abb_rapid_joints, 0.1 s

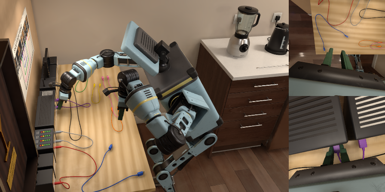R joints 121 24 -94 65 76 -70 44, 721 -180 49, 37 0 -93, 0 -100 0, 20. L joints 149 59 -74 114 115 -113 50, 410 286 320, 15 -4 -99, -21 -98 0, 26. Torso joints 335. Base. Camera 568 1290 1184, -21 -78 -59, -97 22 5
T_ROB_R: MoveAbsJ [121.3,23.5,-93.7,64.5,76.3,-70.3,44.1], vmax, fine, tool0;
T_ROB_R: g_MoveTo 19.7;
T_ROB_L: MoveAbsJ [149.2,58.9,-73.6,114.0,114.6,-112.7,50.2], vmax, fine, tool0;
T_ROB_L: g_MoveTo 25.6;
Set_torso [335.3];
Set_base [0.0,0.0,0.0];

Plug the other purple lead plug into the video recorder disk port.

T_ROB_R: g_MoveTo 30.8;
